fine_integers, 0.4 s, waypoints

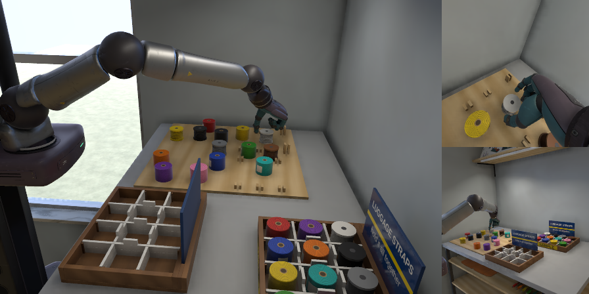R 736 186 57, -12 32 -94, 94 35 0, 40, tips 15 9 124, 15 85 125, 7 43 75, -10 40 66, -22 39 60. Base. Camera 576 -857 455, 1 91 -41, 100 0 2
73559,18623,5697,-16176,-23338,-2810,3991,1502,902,12442,1533,8454,12541,650,4332,7462,-986,3995,6635,-2156,3934,5989,0,0,0

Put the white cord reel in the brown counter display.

73556,18571,4831,-16182,-23340,-2810,3992,1500,918,12429,1534,8415,12545,653,4330,7447,-990,3997,6644,-2125,3941,5940,-29,-66,-1
